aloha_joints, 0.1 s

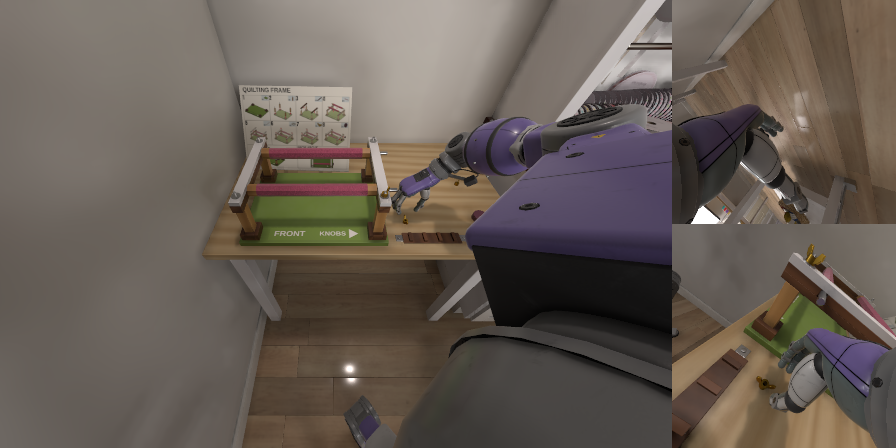R joints 74 79 -86 55 150 -61 -107, 374 -548 811, 0 0 -100, 59 81 0, 41, tips 15 19 124, 24 75 125, 6 75 125, -10 41 66. L joints 15 26 -95 31 98 -33 73, -195 247 483, -65 -65 -40, 31 -70 64, 96, tips 15 12 123, 21 -106 124, 4 -106 125, -13 -107 122. Torso joints 446. Base. Head -40 50. Camera 139 -50 1326, 49 -42 -76, -64 -76 0
[0.262, 0.446, -1.661, 0.535, 1.704, -0.576, 1.278, 1.00, 0.015, 0.012, 0.123, 0.021, -0.106, 0.124, 0.004, -0.106, 0.125, -0.013, -0.107, 0.122, 1.288, 1.387, -1.504, 0.955, 2.620, -1.061, -1.870, 0.43, 0.015, 0.019, 0.124, 0.024, 0.075, 0.125, 0.006, 0.075, 0.125, -0.010, 0.041, 0.066, 0.446, 0.000, 0.000, 0.000, -0.700, 0.868]

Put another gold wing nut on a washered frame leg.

[0.262, 0.446, -1.661, 0.535, 1.704, -0.576, 1.279, 1.00, 0.015, 0.012, 0.123, 0.021, -0.106, 0.124, 0.004, -0.106, 0.125, -0.013, -0.107, 0.122, 1.277, 1.389, -1.505, 0.963, 2.628, -1.050, -1.877, 0.40, 0.015, 0.021, 0.124, 0.024, 0.073, 0.125, 0.006, 0.073, 0.125, -0.010, 0.041, 0.066, 0.446, 0.000, 0.000, 0.000, -0.699, 0.868]
